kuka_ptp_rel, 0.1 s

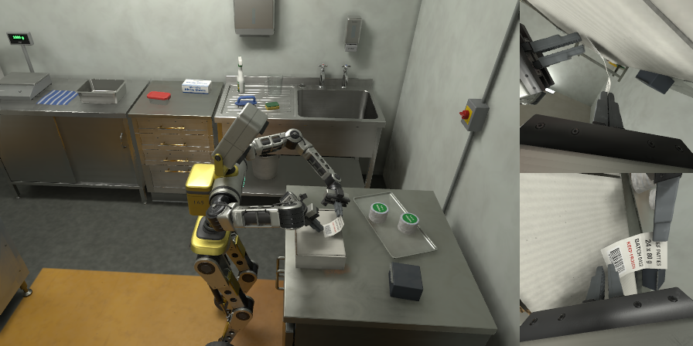R joints 112 19 -120 124 -129 73 25, 449 -51 95, 68 1 -73, 73 1 68, 8. L joints 94 31 -120 78 -152 -44 -103, 534 -8 146, 9 -99 -13, 95 12 -30, 0. Torso joints 437. Base. Camera 302 -1320 1308, -7 81 -59, 100 9 0

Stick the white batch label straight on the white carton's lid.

R: PTP_REL {A1 1.34, A2 0.70, A3 0.94, A4 1.18, A5 1.36, A6 0.22, A7 -0.82}
R: GRIP(9.2)
L: PTP_REL {A1 0.07, A2 0.09, A3 0.02, A4 0.24, A5 0.00, A6 0.15, A7 -0.07}
